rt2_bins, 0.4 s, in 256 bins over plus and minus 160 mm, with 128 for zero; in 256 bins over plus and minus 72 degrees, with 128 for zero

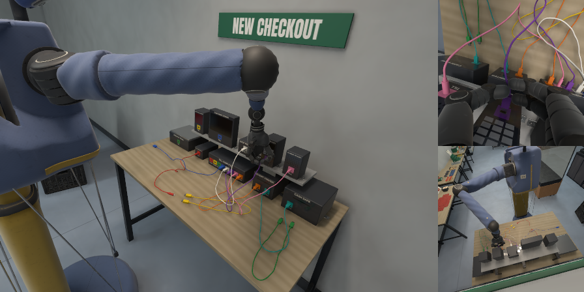R 763 -560 204, 11 -17 -98, -12 98 -18, 0, tips 0 -14 159, 15 4 160, -15 12 161. Base. Camera -146 -1050 787, 68 58 -45, 67 -74 6

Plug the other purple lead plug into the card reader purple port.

0 131 127 130 128 128 128 255 128 128 128 128 129 128 128 128 128 128 128 128
